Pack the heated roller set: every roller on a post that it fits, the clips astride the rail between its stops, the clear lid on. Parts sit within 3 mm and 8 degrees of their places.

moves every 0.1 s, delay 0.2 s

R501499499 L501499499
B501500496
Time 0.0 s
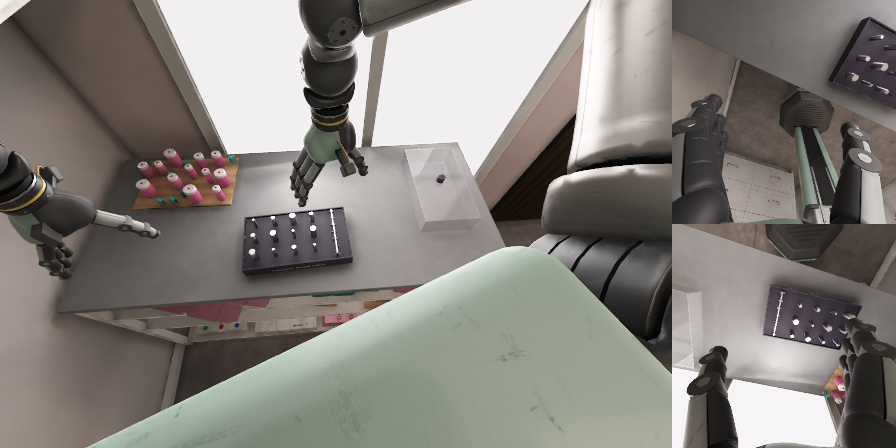C558 R500604339500600500409500460126t500425645i523574647m500574647r477574647e570507334 L396608302500600500591500542126t500576645i523426647m500426647r477426647e371513237 E475558

B502501487
B505502473
B507502460
B510503449
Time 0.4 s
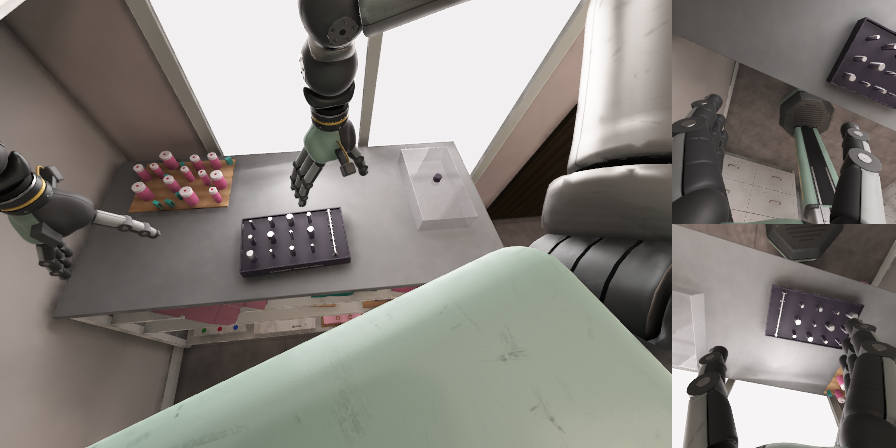C558 R500604339501600500409501460126t500425645i523574647m500574647r477574647e570507335 L396608303500600500591500542126t500576645i523426647m500426647r477426647e372513238 E475558

B511503440
B513504432
B514504427
B514504426
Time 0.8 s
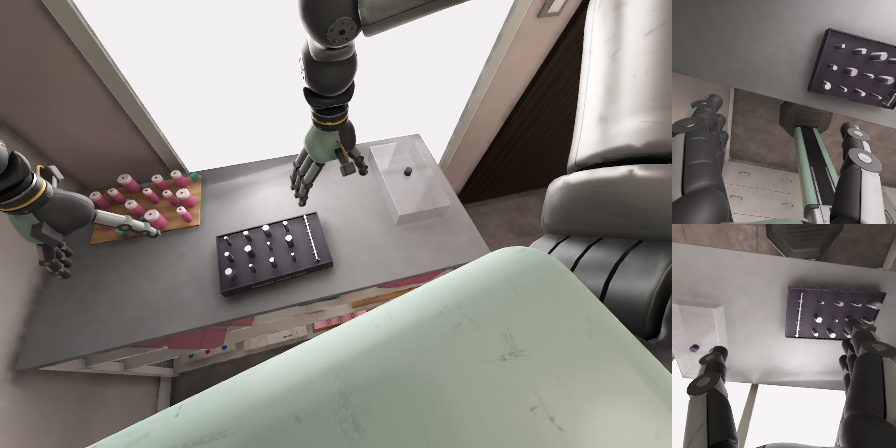C558 R501604339501600500409500460126t500425645i523574647m500574647r477574647e570507334 L396608303500600499591500542126t500576645i523426647m500426647r477426647e372513237 E475558

B514504424
B513504427
B512503433
B511503441
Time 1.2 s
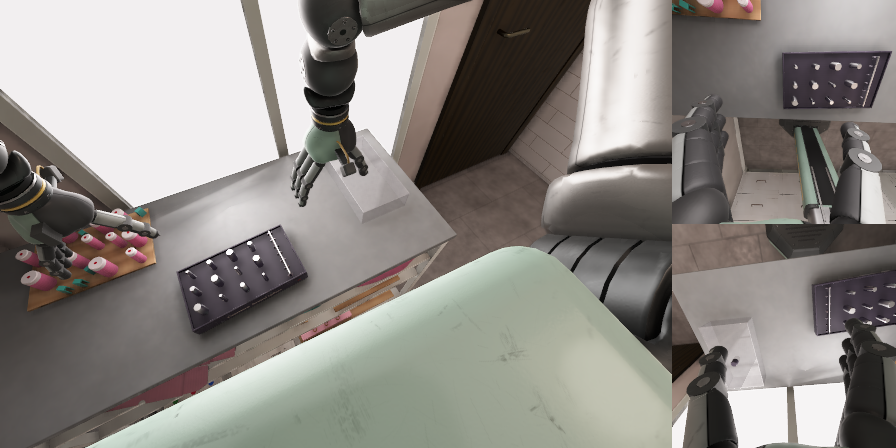C558 R501604339501600500409500460126t500425645i523574647m500574647r477574647e570507334 L396608302500600499591500542126t500576645i523426647m500426647r477426647e372513237 E475558

B509503451
B507502460
B505501474
B503501487
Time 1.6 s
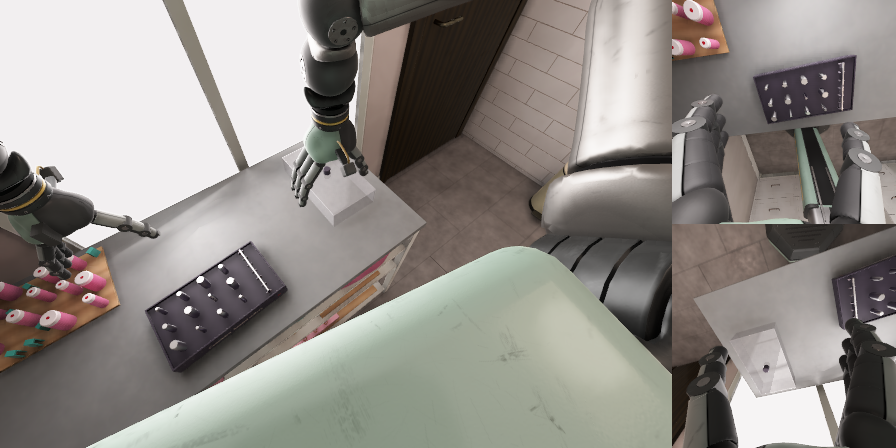C558 R501604339500600500409500460126t500425645i523574647m500574647r477574647e570507333 L396608302500600499591501542126t500576645i523426647m500426647r477426647e371513237 E475558

hold
hold
hold
hold
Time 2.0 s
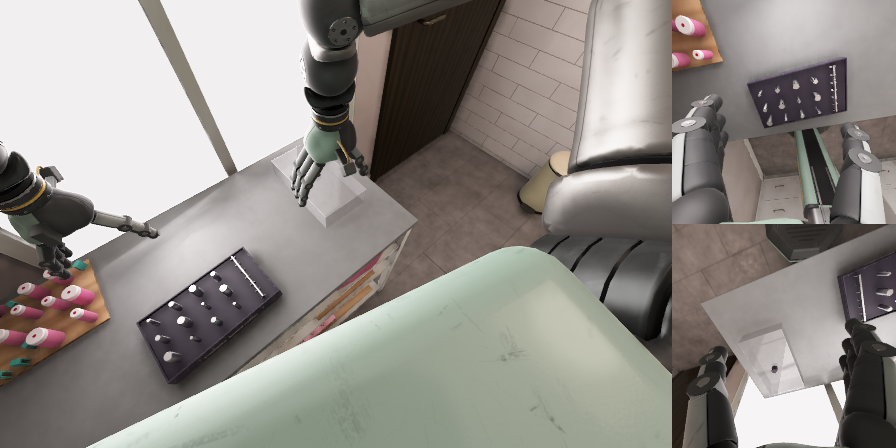C558 R501604339500600500409500460126t500425645i523574647m500574647r477574647e570507334 L396608302500600499591501542126t500576645i523426647m500426647r477426647e371513237 E475558

hold
hold
R501501499 L501501499
R501505499e499507501 L501505499e501506502
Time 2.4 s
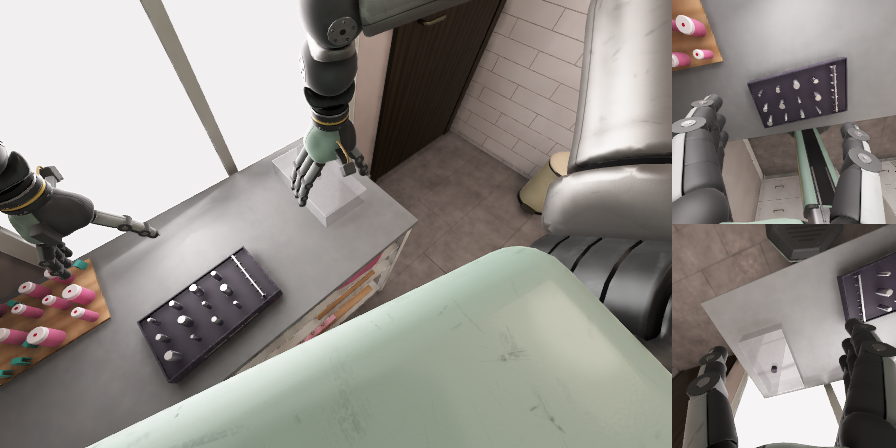C558 R500604339501600500409500460126t500425645i523574647m500574647r477574647e570507334 L396608303500600499591500542126t500576645i523426647m500426647r477426647e371513237 E475558

R501511499e499513500 L501511498e501513502
R501516499e499518500 L501516499e501518502
R500520499e498521501 L500520500e500521502
R500525499e497524502 L500525499e500524503
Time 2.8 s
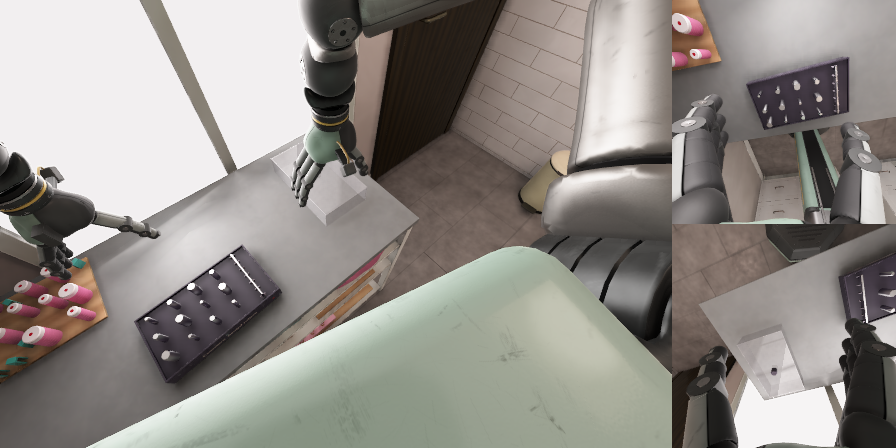C558 R501604339501600500409500460126t500425645i523574647m500574647r477574647e570506334 L396608302500600499591500542126t500576645i523426647m500426647r477426647e371512237 E475558

R501526499e498525502 L501526499e500524503
R501523499e499523501 L501522499e500523503
R501519499e499521501 L501519499e500521502
R501519499e498521501 L501519498e500520502
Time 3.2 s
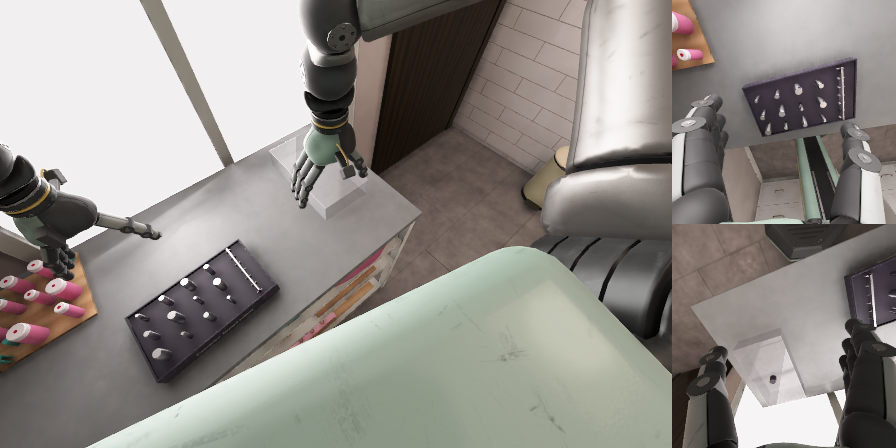C558 R500605339500600500409500460126t500425645i523574647m500574647r477574647e570508334 L396610303500600499591500542126t500576645i523426647m500426647r477426647e371514238 E475558

R501519499e499520501 L501519498e501520502
R501520499e499521500 L501519499e501520502
R501520499e499522500 L501520500e501521502
R501520499e499522500 L501520500e501522502
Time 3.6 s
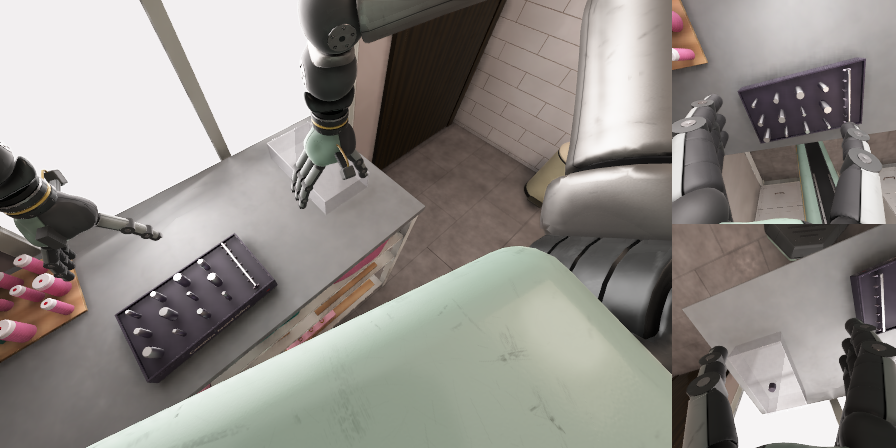C558 R500606339500600500409500460126t500425645i523574647m500574647r477574647e569507335 L396610302500600499591500542126t500576645i523426647m500426647r477426647e371513238 E475558

R501520499e499522500 L501520499e500522502
R501520499e499521501 L500519499e500521502
R501520499e498521501 L500520499e500521502
R500518499e498520500 L501518499e501520502
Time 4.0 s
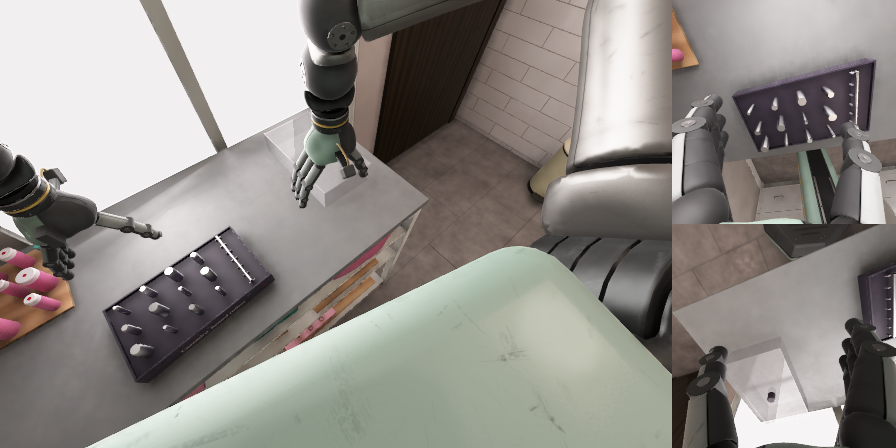C558 R501605339501600500409500460126t500425645i523574647m500574647r477574647e570508335 L396610303500600499591500542126t500576645i523426647m500426647r477426647e371514238 E475558

R500521499e498522500 L501521499e501522502
R501521499e499523501 L501521499e501522502
R501520499e499522501 L501520499e500522502
R501518499e499520500 L501518499e500520502
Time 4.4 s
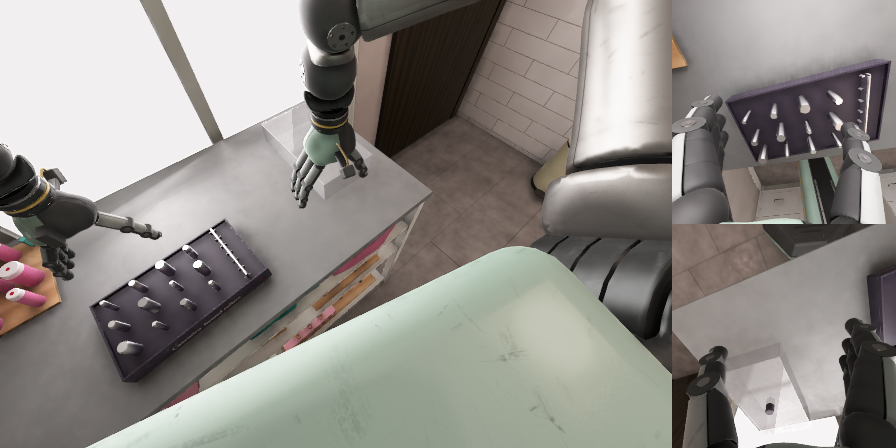C558 R500605339501600500409500460126t500425645i523574647m500574647r477574647e570508335 L396609303500600499591500542126t500576645i523426647m500426647r477426647e371513238 E475558

R501514499e499517499 L501514499e501517501
R501510499e500514499 L501509499e502513501
L501504499
hold
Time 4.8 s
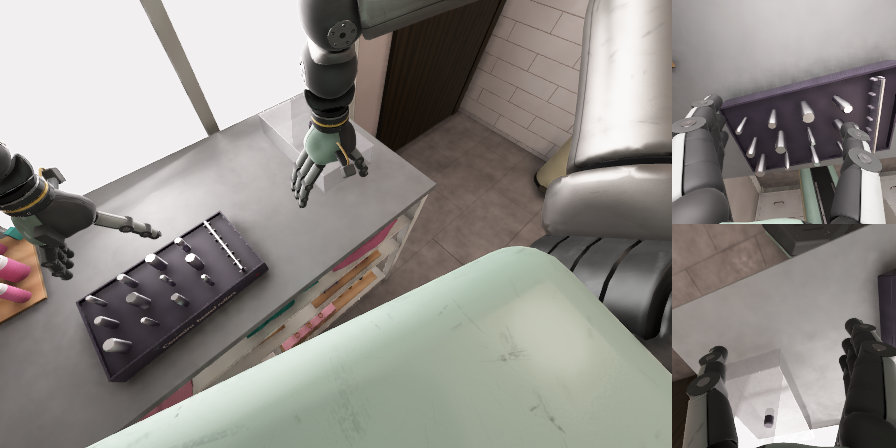C558 R501604339501600500409500460126t500425645i523574647m500574647r477574647e570507334 L396608302500600499591500542126t500576645i523426647m500426647r477426647e371513237 E475558

hold
hold
hold
E501500
E514497
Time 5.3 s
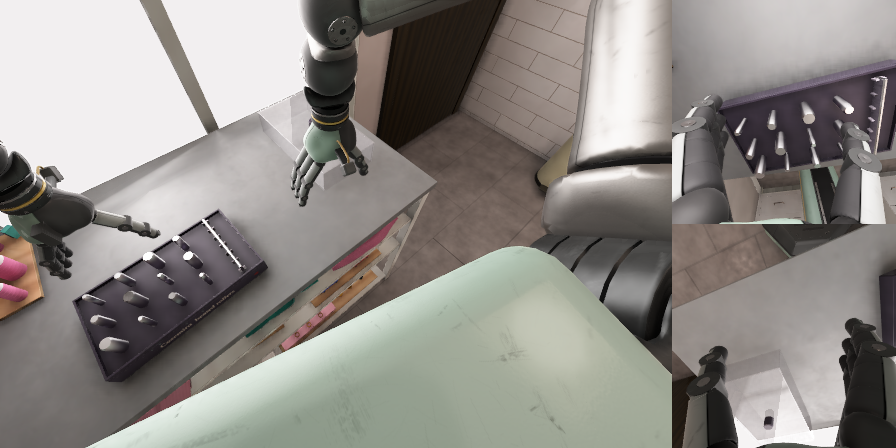C558 R501604339501600500409500460126t500425645i523574647m500574647r477574647e570507334 L396608303500600499591500542126t500576645i523426647m500426647r477426647e371513237 E475558

E540491
E573483
E605476
E629471
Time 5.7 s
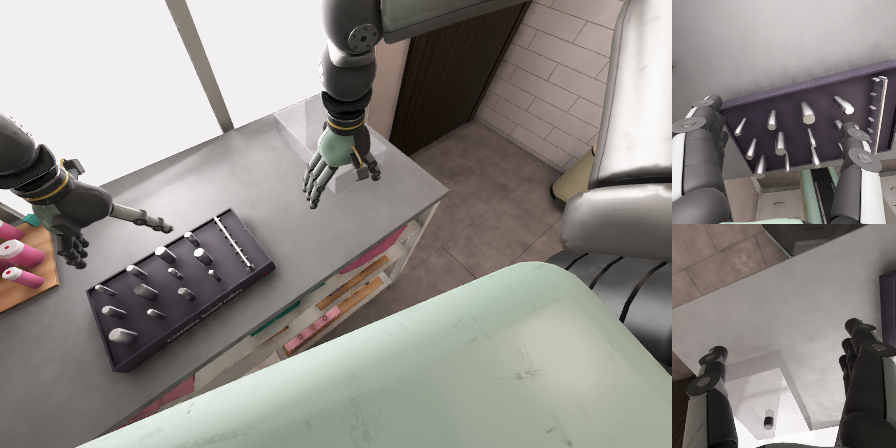C556 R516604338500600500404500473126t500425645i523574647m500574647r477574647e584508323 L407609316500600499596500529126t500576645i523426647m500426647r477426647e374513255 E483556

E644468
L500499499 E644467
E631470
E609475
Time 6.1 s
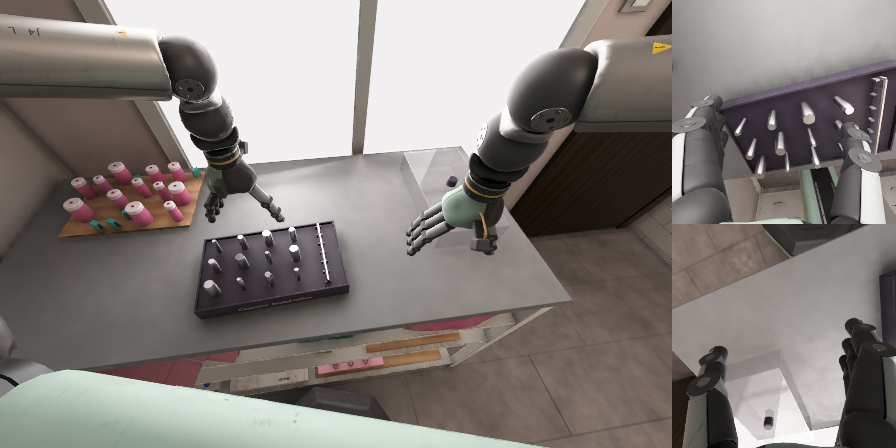C550 R566607316500600499403500522126t500425645i523574647m500574647r477574647e618510270 L460611349499600500598500479126t500576645i523426647m500426647r477426647e402516312 E512550

E576483
hold
hold
hold
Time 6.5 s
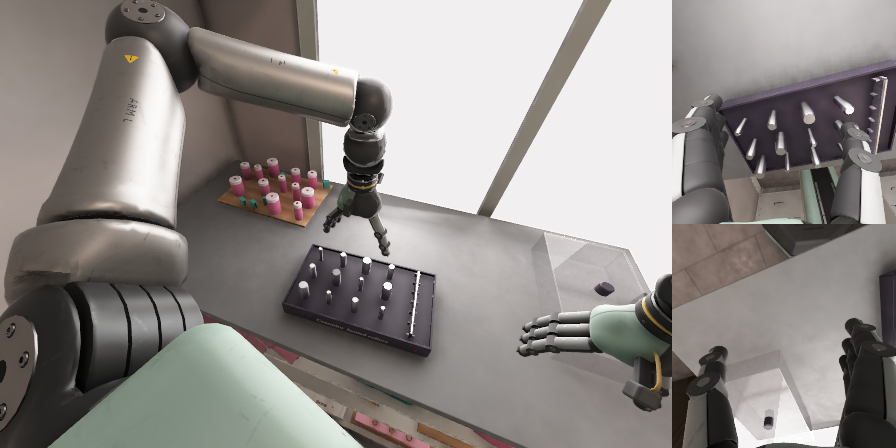C544 R598609278500600499422500563126t500425645i523574647m500574647r477574647e625512214 L517613354499600500579500439126t500576645i523426647m500426647r477426647e448518346 E538544

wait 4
Li500499500r500499500
Li500492496r500492496
Li500483492r500483492
Li500481489r500481489
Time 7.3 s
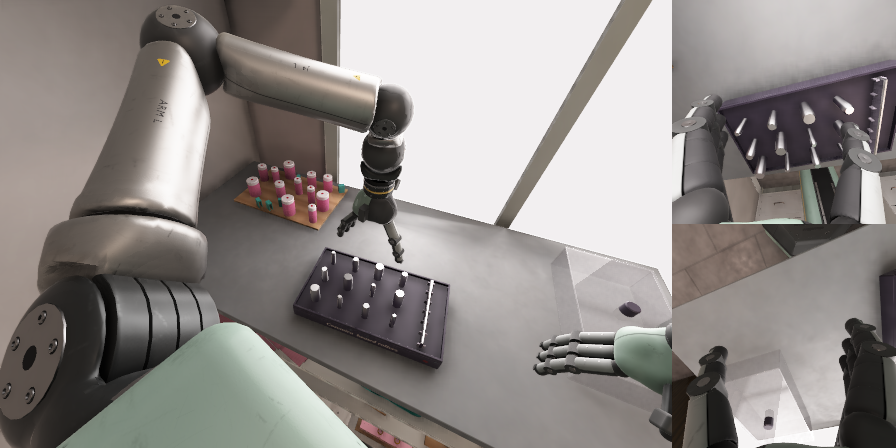C543 R599609274500600499424500565126t500425645i523574647m500574647r477574647e625513209 L522613353499600500577500436126t500576645i523425646m500426647r477425646e452518347 E540544

hold
Li500491493r500491493
Li500493494r500493494
hold
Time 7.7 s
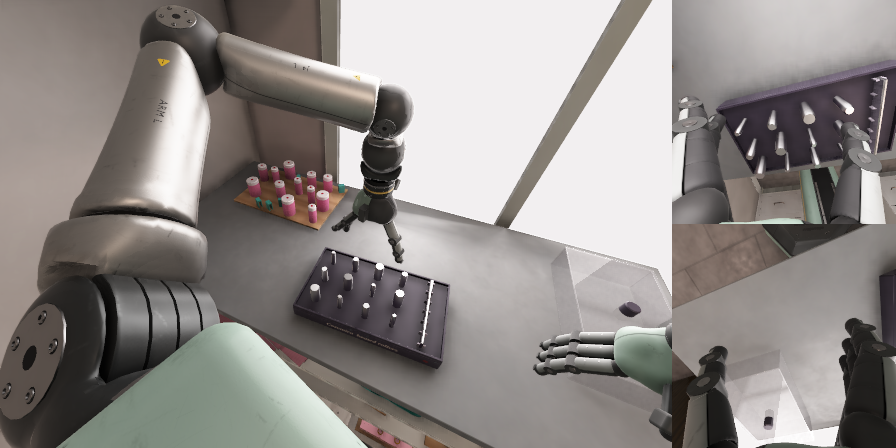C543 R599609274500600499424500565126t500425645i523574647m500574647r477574647e625513209 L522613353499600500577500436126t500576645i523409638m500426647r477409638e452518347 E540544

hold
R507500493 L498500510t500497500i500491492m500503500r500491492
R515500486 L497501523500499500500t500493500m500507500
R525499478 L496502533499493500500t500490500m500510500
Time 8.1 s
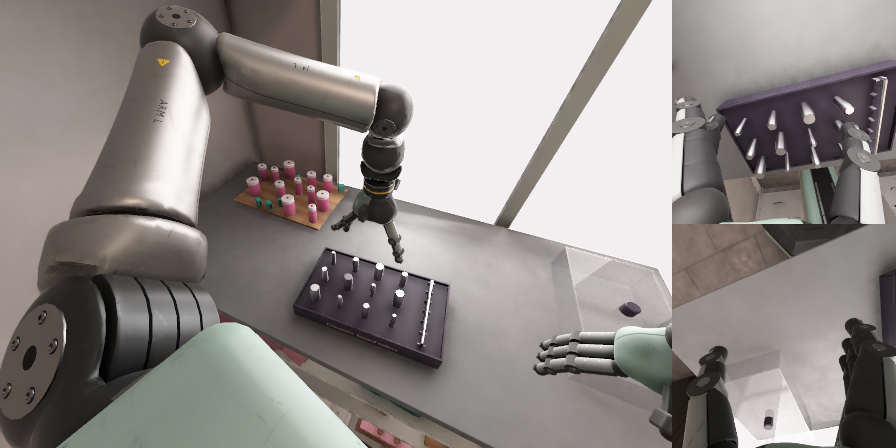C543 R600609274500600499424500565126t500425645i523574647m500574647r477574647e625513209 L522613354499600500577500436126t500576645i523406637m500426647r477406637e452518347 E540544

R531499473 L494503538498487499500t500489500m500511500
R528499475e505505471 L492503537497484499500t500490500m500511500
R519499482e502502481 L490502533497483499500t500492500m500511500
R509499491 L488502530497482500500t500494500m500511500
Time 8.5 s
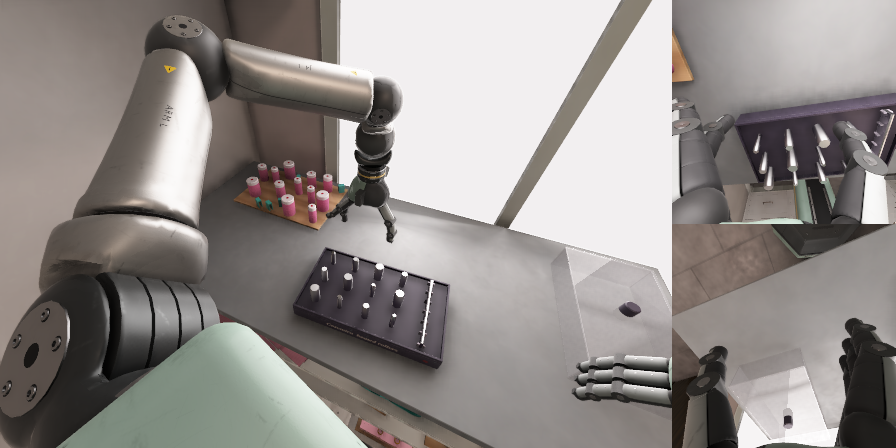C543 R612609263499600500424500565126t500425645i523574647m500574647r477574647e628515195 L519615371501600497586498449106t500564645i523402633m500439647r477402633e452522349 E540544

L487502528497481500500t500494500m500511500
R500500499 L486502525497482500500t500494499m500511500
L484502523497482500500t500493499m500511500
L483502521497482501500t500492499m500511500
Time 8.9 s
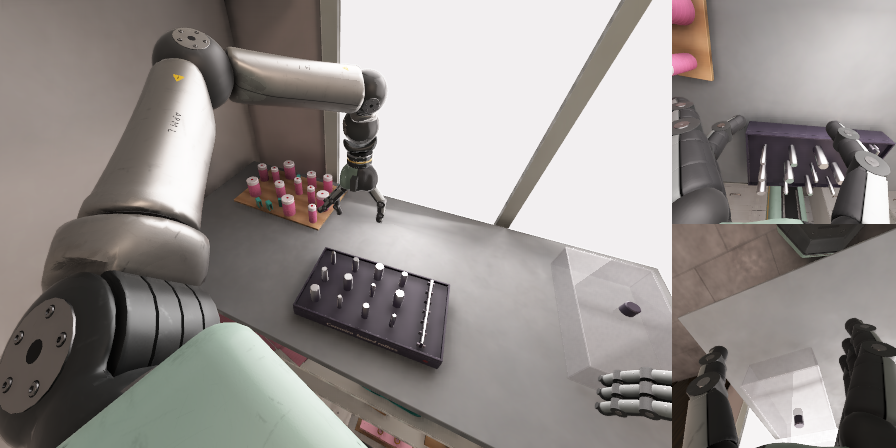C544 R615609261500600500424500565126t500425645i523574647m500574647r477574647e628516192 L514616383503600491597495475087t500557646i523402633m500452647r477402633e452525350 E540544

R499499499 L481502519497482501500t500491500m500512500
L478502518497482501500t500491500m500512500
L476502517497482501500t500491500m500512500
L474502515496483501500t500491500m500505500
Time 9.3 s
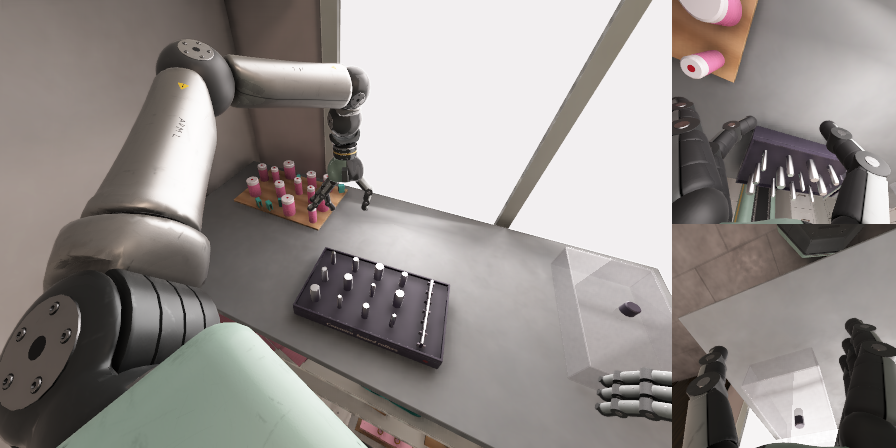C543 R615609261500600499424500565126t500425645i523574647m500574647r477574647e628516192 L506617392504599487600496503065t500548645i523402633m500465647r477402633e451528351 E540544

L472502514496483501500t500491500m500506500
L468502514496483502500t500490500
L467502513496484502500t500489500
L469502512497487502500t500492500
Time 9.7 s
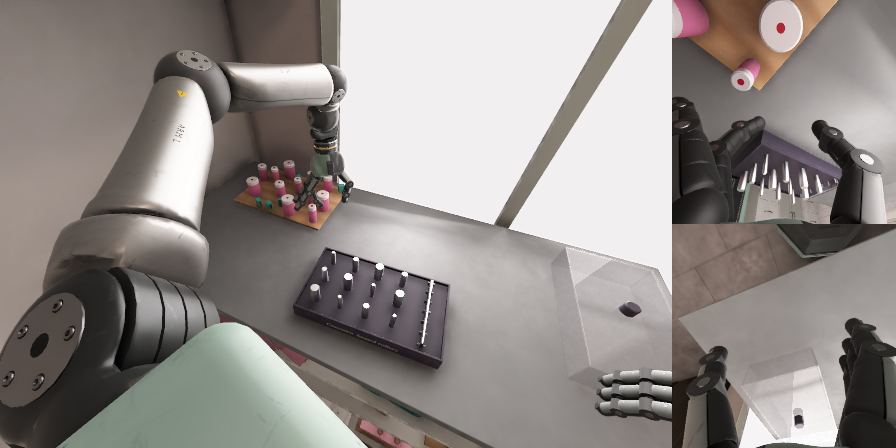C544 R615609261500600499424500565126t500425645i523574647m500574647r477574647e628516192 L494618399507598482596499529048t500539645i523402633m500473647r477402633e448531351 E540544

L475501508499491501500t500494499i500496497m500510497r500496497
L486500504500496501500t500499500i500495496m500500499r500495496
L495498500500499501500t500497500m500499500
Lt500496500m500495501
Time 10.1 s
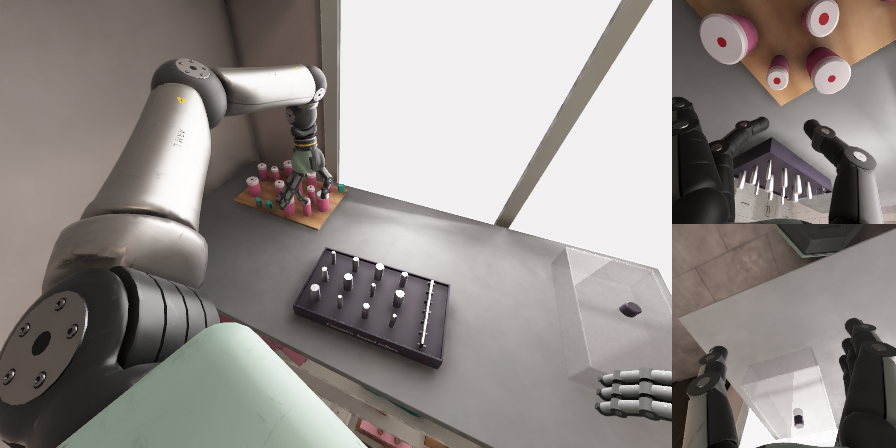C544 R615609261500600499424500565126t500425645i523574647m500574647r477574647e628516192 L483620403508598481591501542036t500531645i523401632m500478646r477401632e447533351 E540544

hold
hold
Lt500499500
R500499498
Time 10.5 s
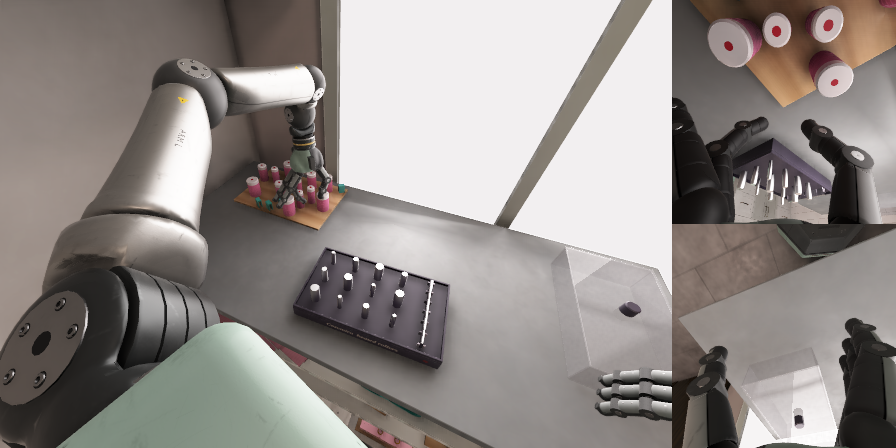C544 R615609261500600499424500565126t500425645i523574647m500574647r477574647e628516192 L483619403507598480591502542036t500528645i523398630m500474646r477398630e447533351 E540544

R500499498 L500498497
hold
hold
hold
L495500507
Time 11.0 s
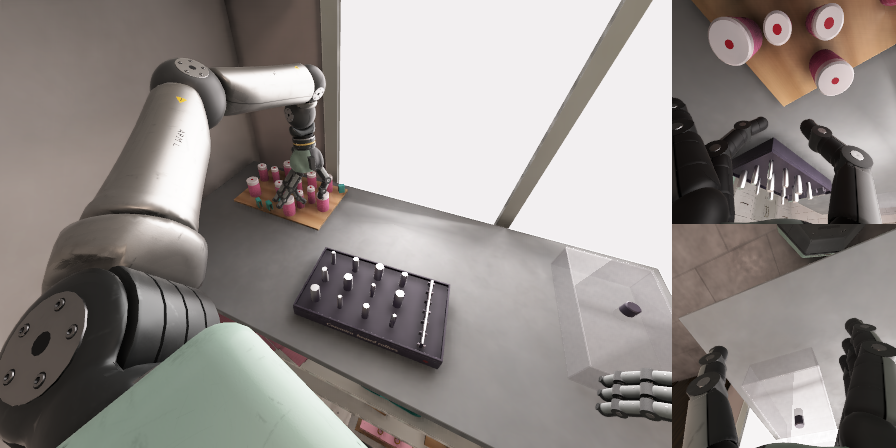C544 R615609261500600499424500565126t500425645i523574647m500574647r477574647e628516192 L483619403507598480591502542036t500528645i523398630m500474646r477398630e447533351 E540544

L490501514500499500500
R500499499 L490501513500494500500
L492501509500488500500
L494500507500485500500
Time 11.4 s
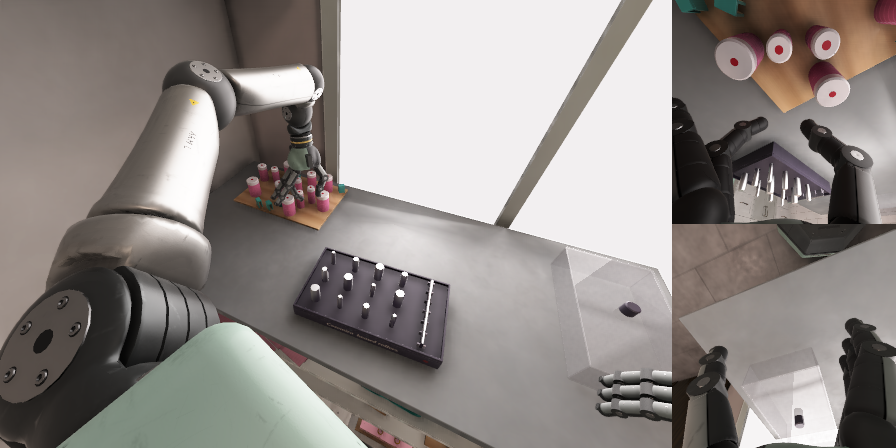C544 R615609261500600499424500565126t500425645i523574647m500574647r477574647e628516192 L480620407507598480590502544036t500528645i523398630m500474646r477398630e450534352 E540544

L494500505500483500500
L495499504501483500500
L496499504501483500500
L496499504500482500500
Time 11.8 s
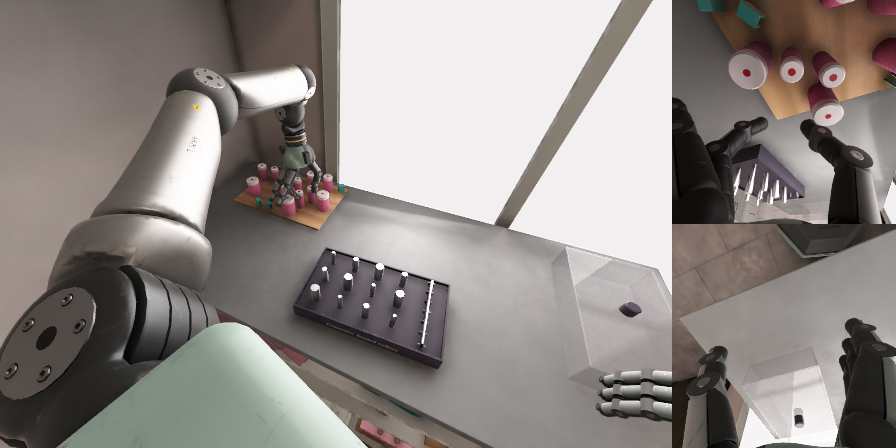C544 R615609261500600499424500565126t500425645i523574647m500574647r477574647e628516192 L478620410512598482577502563036t500528645i523398630m500474646r477398630e450536352 E540544

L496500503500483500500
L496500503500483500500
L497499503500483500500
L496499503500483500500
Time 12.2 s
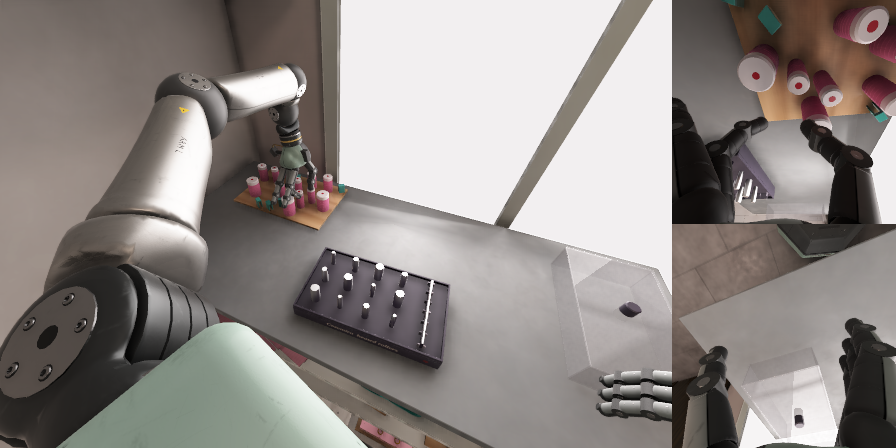C544 R615609261500600499424500565126t500425645i523574647m500574647r477574647e628516192 L476620413516598487556502583036t500528645i523398630m500474646r477398630e444538352 E540544

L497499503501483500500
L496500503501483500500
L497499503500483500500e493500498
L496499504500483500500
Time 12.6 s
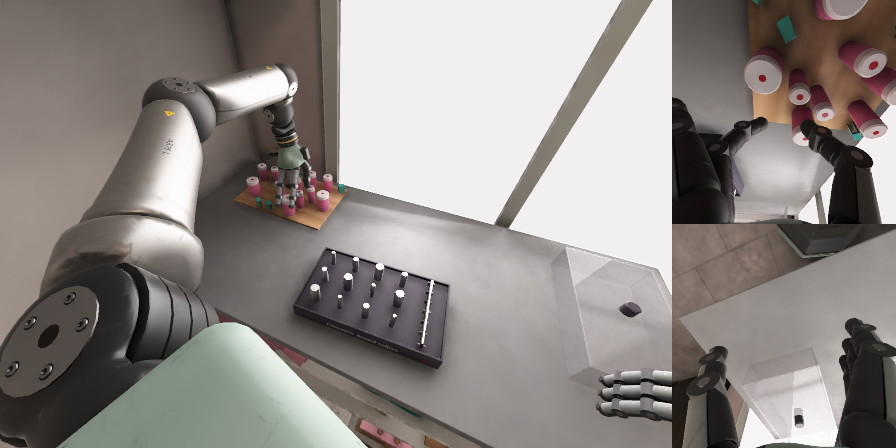C544 R615609261500600499424500565126t500425645i523574647m500574647r477574647e628516192 L475621415519598491536502593036t500528645i523398630m500474646r477398630e441539351 E540544

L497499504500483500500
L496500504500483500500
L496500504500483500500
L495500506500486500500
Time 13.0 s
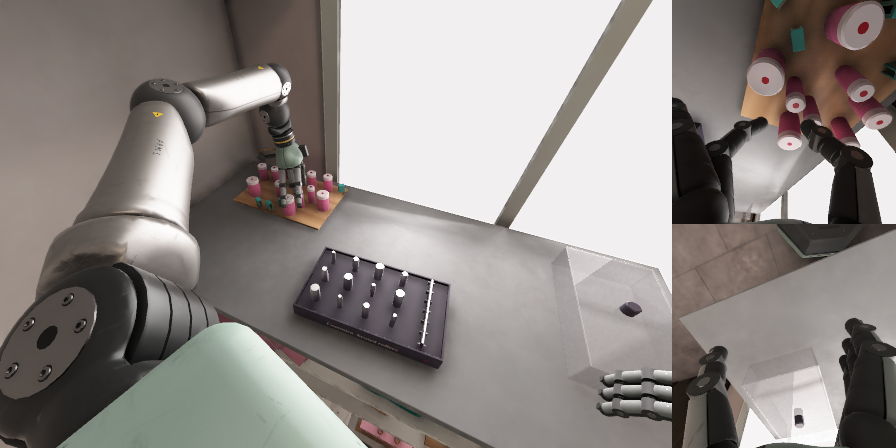C544 R615609261500600499424500565126t500425645i523574647m500574647r477574647e628516192 L473621418521598496507502600036t500528645i523398630m500474646r477398630e436540350 E540544

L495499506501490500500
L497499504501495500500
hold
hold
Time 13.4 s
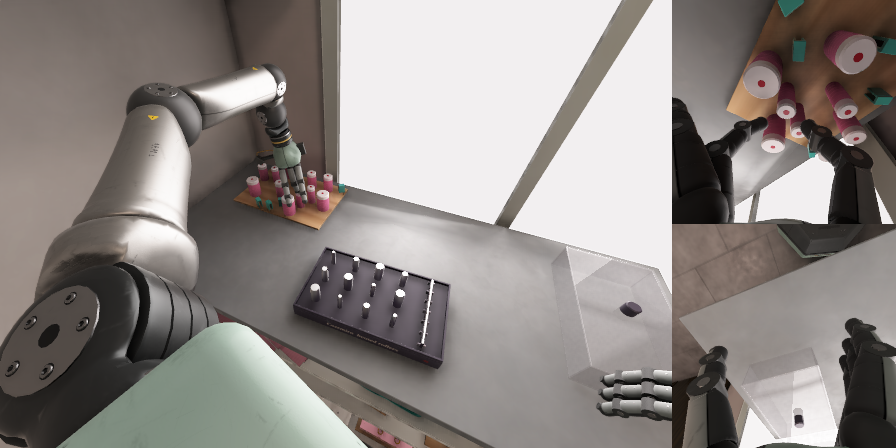C544 R615609261500600499424500565126t500425645i523574647m500574647r477574647e628516192 L471621420521598500491502600036t500528645i523398630m500474646r477398630e435541350 E540544

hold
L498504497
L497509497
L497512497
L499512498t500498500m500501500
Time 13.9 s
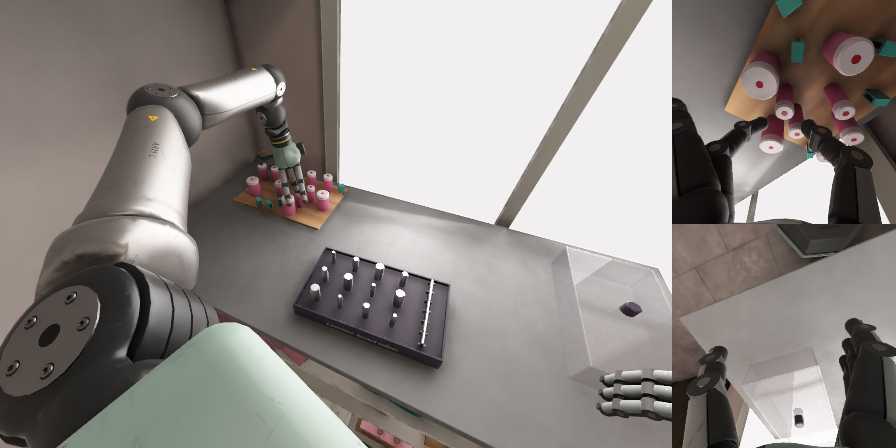C544 R615609261500600499424500565126t500425645i523574647m500574647r477574647e628516192 L471623420521598500491502600036t500528645i523398630m500474646r477398630e434542350 E540544

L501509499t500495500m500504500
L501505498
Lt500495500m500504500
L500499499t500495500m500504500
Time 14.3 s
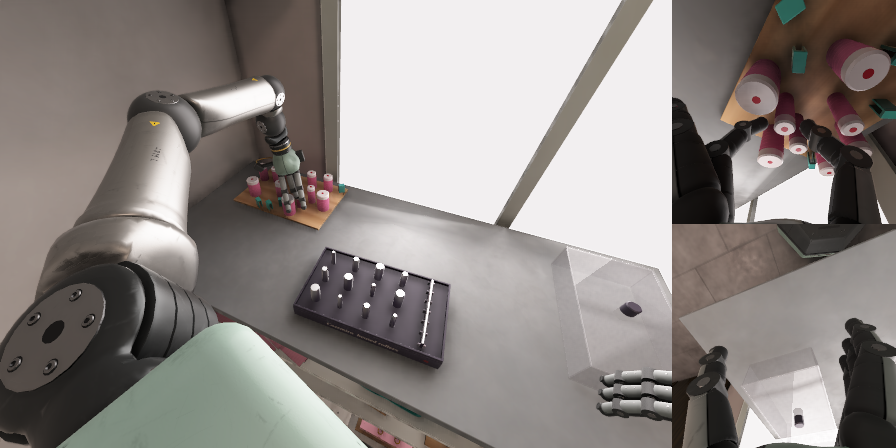C544 R615609261500600499424500565126t500425645i523574647m500574647r477574647e628516192 L471627420521598500492502600034t500527645i523398630m500475646r477398630e434543350 E540544

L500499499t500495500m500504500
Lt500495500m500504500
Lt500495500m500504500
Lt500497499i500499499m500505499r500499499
